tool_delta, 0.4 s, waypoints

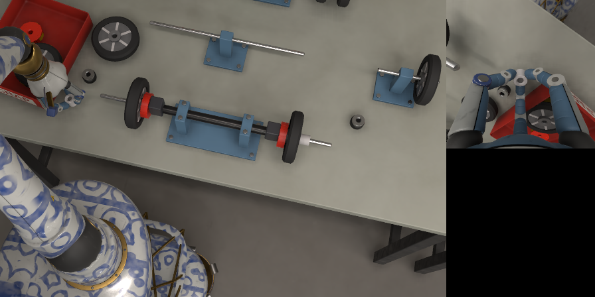R -362 1244 521, 21 98 -5, -95 22 22, 17, tips 0 -17 146, 14 8 146, -15 8 146. Base. Camera 1293, 0 95 30, 100 0 0

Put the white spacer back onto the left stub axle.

R496488495535500500485t500515492i480489488m520489487
